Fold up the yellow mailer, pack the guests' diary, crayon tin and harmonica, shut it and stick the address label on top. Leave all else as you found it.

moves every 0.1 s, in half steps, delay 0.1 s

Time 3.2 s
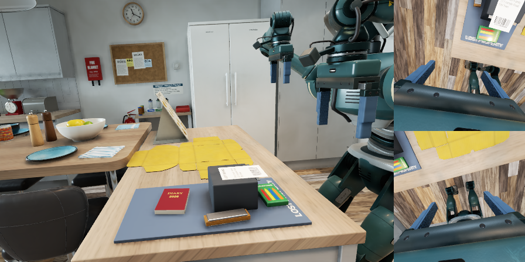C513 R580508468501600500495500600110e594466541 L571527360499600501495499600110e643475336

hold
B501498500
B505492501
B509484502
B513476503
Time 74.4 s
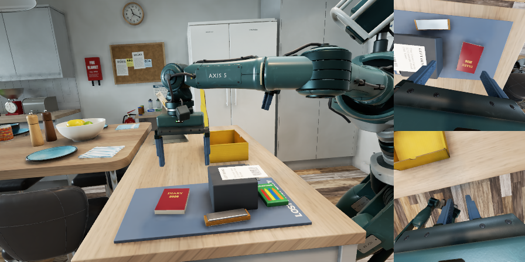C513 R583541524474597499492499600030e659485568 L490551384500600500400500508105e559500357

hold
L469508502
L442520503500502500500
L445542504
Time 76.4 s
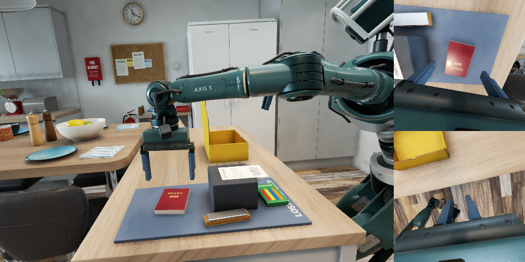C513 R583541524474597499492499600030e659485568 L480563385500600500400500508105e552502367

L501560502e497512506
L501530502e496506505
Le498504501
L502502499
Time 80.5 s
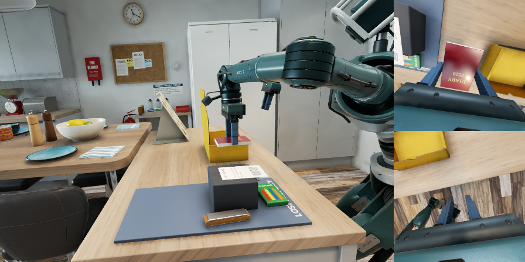C513 R583541524474597499492499600030e659485568 L528551439500600500494500600074e553493370

L493504626
L490504625
L490504625e480488619
L490510620e487498620
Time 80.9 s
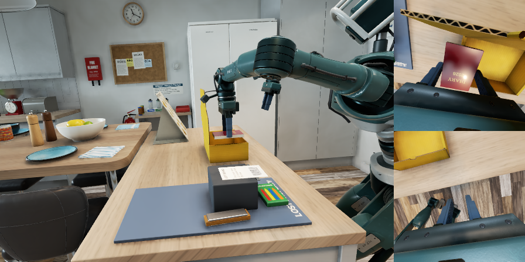C513 R583541524474597499492499600030e659485568 L526552465500600499494501600074e546489395

L492540592e492514592
L494574554e491534558
L496598521502498499500e491542528
L498602505e492544514
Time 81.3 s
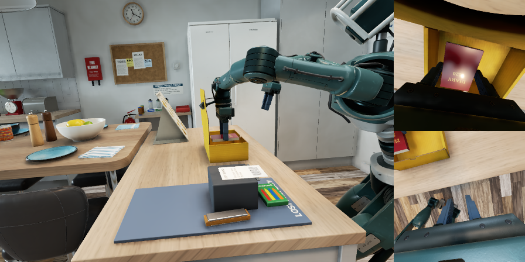C513 R583541524474597499492499600030e659485568 L525565479501600499494501600074e544495409

L499582498
L499554498
L497524499
hold
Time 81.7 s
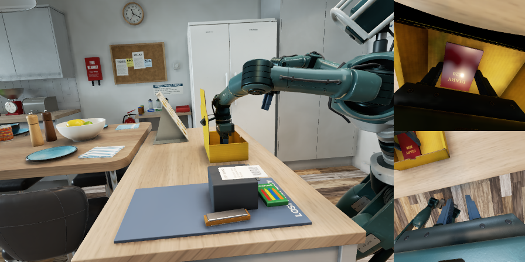C513 R583541524474597499492499600030e659485568 L525577479500600500494500600074e543500411

L499502498500500500500
hold
hold
L499504498500500500515
hold
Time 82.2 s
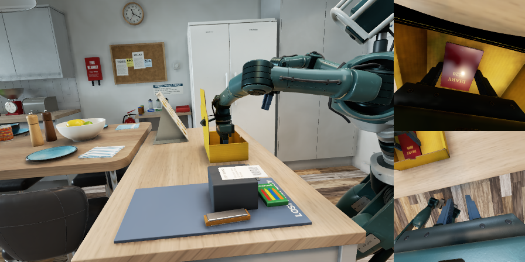C513 R583541524474597499492499600030e659485568 L525578479501600500494500600079e543501411

hold
hold
L500492500
L500454500
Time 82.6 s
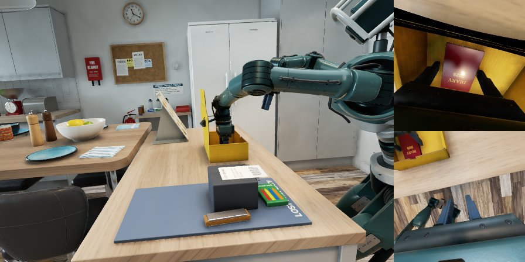C513 R583541524474597499492499600030e659485568 L525578479501600500494500600089e543501410

L500414500
L498390501e510446490
L500396491
L502424455
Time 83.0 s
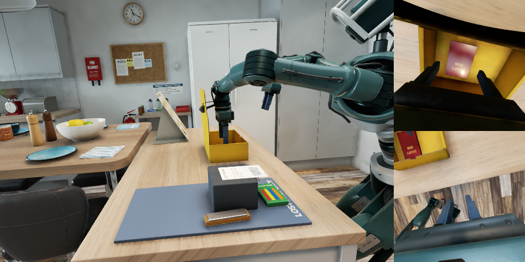C513 R583541524474597499492499600030e659485568 L525558478500600500494500600089e545491407

L507456411
L508480383
L510490375498500501500e520502381
L510496375e528510383
